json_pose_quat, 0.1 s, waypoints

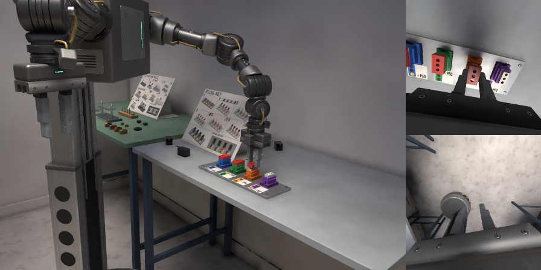R 202 -596 341, 0 1 -100, -44 -90 0, 28. L 562 73 72, 0 0 -100, 75 -66 0, 25. Base. Camera 570 -1163 503, -16 95 -26, 99 17 2
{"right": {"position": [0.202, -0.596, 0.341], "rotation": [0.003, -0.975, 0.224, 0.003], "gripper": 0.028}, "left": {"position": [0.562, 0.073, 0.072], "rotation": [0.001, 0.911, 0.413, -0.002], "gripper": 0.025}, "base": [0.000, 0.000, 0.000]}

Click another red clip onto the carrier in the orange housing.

{"right": {"position": [0.201, -0.596, 0.342], "rotation": [0.003, -0.976, 0.220, 0.002]}, "left": {"position": [0.561, 0.075, 0.066], "rotation": [0.000, 0.913, 0.408, 0.005], "gripper": 0.000}, "base": [0.000, 0.000, -0.001]}
